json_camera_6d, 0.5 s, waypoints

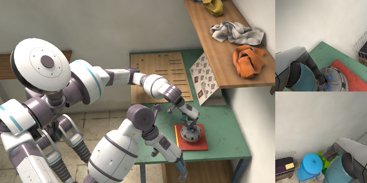R 120 286 983, 4 72 70, 75 44 -50, 119, tips 21 -14 152, 30 130 154, 6 130 155. L 313 204 1526, 4 72 70, -97 -13 19, 0, tips 22 -44 153, 24 -70 155, 9 -54 81. Base. Camera 1351, -4 -72 -69
{"right": {"position": [0.120, 0.286, 0.983], "rotation": [0.659, -0.545, 0.518, 0.751, 0.437, -0.495], "gripper": 0.119, "thumb": [0.021, -0.014, 0.152], "index": [0.030, 0.130, 0.154], "middle": [0.006, 0.130, 0.155]}, "left": {"position": [0.313, 0.204, 1.526], "rotation": [-0.231, 0.684, -0.692, -0.972, -0.132, 0.194], "gripper": 0.000, "thumb": [0.022, -0.044, 0.153], "index": [0.024, -0.070, 0.155], "middle": [0.009, -0.054, 0.081]}, "base": [0.000, 0.000, 0.000]}

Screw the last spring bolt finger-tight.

{"right": {"position": [0.120, 0.286, 0.983], "rotation": [0.659, -0.546, 0.517, 0.751, 0.437, -0.496], "gripper": 0.119, "thumb": [0.021, -0.014, 0.152], "index": [0.030, 0.130, 0.154], "middle": [0.006, 0.130, 0.155]}, "left": {"position": [0.313, 0.205, 1.527], "rotation": [-0.231, 0.684, -0.692, -0.972, -0.133, 0.193], "gripper": 0.006, "thumb": [0.021, -0.039, 0.153], "index": [0.025, -0.075, 0.155], "middle": [0.009, -0.056, 0.082]}, "base": [0.000, 0.000, 0.000]}
